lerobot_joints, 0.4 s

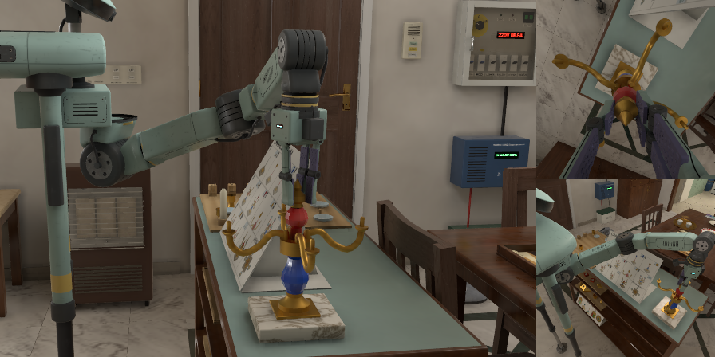R joints 32 110 75 56 81 113 156, 513 -538 246, -1 0 -100, 93 36 -1, 27. Torso joints 618. Base. Camera 139 -1622 515, 28 94 -21, 96 -28 2
{"j1.pos": 31.9, "j2.pos": 109.9, "j3.pos": 75.3, "j4.pos": 55.8, "j5.pos": 80.5, "j6.pos": 112.8, "j7.pos": 156.5, "grip.pos": 23, "t1.pos": 617.7, "forward.pos": 0.0, "left.pos": 0.0, "turn_left.pos": 0.0}

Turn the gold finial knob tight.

{"j1.pos": 31.9, "j2.pos": 109.8, "j3.pos": 75.2, "j4.pos": 55.9, "j5.pos": 80.6, "j6.pos": 112.8, "j7.pos": 159.1, "grip.pos": 31, "t1.pos": 617.7, "forward.pos": 0.1, "left.pos": 0.0, "turn_left.pos": 0.0}
